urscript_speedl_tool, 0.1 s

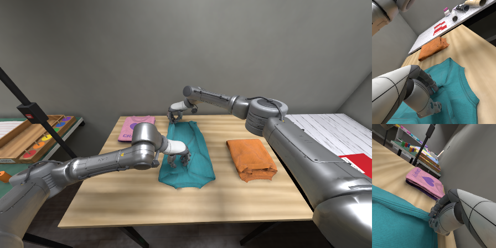R -70 519 633, -15 99 3, -97 -15 18, 0, tips 18 48 132, 25 62 135, 7 60 134, -11 57 131. L -29 522 340, 0 100 0, -92 0 -40, 26, tips 15 -29 134, 25 -71 136, 7 -71 135, -11 -72 132. Base. Camera 560, 0 65 76, 100 0 0

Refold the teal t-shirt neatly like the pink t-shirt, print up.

speedl(in_tool([-0.009, -0.040, 0.009, -0.12, 0.02, -0.04]), a=5) # right
rq_move(255) # right
set_thumb([0.000, 0.000, 0.000]) # right
set_index([0.000, 0.000, 0.000]) # right
set_middle([0.000, 0.000, 0.000]) # right
set_ring([0.000, 0.000, 0.000]) # right
speedl(in_tool([0.000, 0.000, 0.000, 0.00, 0.00, 0.00]), a=5) # left
rq_move(190) # left
set_thumb([0.000, 0.000, 0.000]) # left
set_index([0.000, 0.000, 0.000]) # left
set_middle([0.000, 0.000, 0.000]) # left
set_ring([0.000, 0.000, 0.000]) # left
set_base([0.000, 0.000, 0.00])
